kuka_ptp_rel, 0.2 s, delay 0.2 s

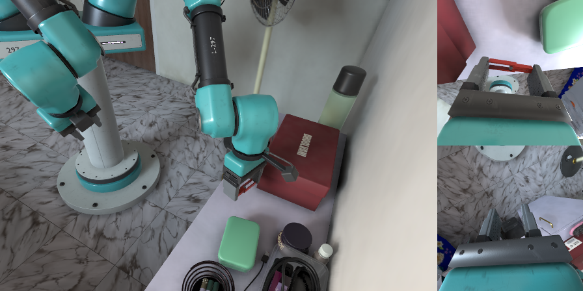R joints -17 64 93 0 49 -2, 555 -12 157, -43 18 -89, -33 88 34, 40. L joints 5 76 59 -29 44 -148, 800 290 74, 5 0 -100, 30 -95 2, 72. Camera 1103 31 521, -65 39 -65, 45 89 8

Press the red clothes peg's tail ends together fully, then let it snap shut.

R: PTP_REL {A1 2.32, A2 3.00, A3 -4.12, A4 13.75, A5 6.80, A6 -14.71}
L: PTP_REL {A1 -2.32, A2 -3.51, A3 1.70, A4 7.21, A5 6.09, A6 0.78}
L: GRIP(70.8)
